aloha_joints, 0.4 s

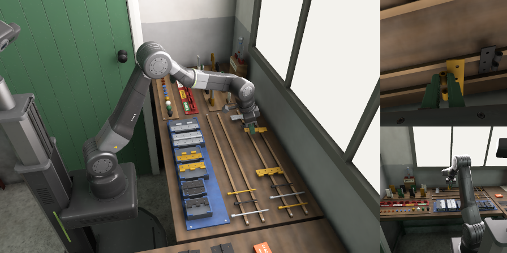R joints -13 43 68 -8 54 -155, 704 63 53, 29 -4 -96, 14 99 0, 11. Torso joints 359. Base. Camera 279 -835 881, 13 76 -64, 98 -18 -2
[-0.235, 0.745, 1.181, -0.134, 0.942, -2.704, 0.10, 0.359, 0.000, 0.000, 0.000]

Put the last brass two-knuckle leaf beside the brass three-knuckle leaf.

[-0.250, 0.649, 1.351, -0.318, 1.023, -1.891, 0.00, 0.359, 0.000, 0.000, 0.000]
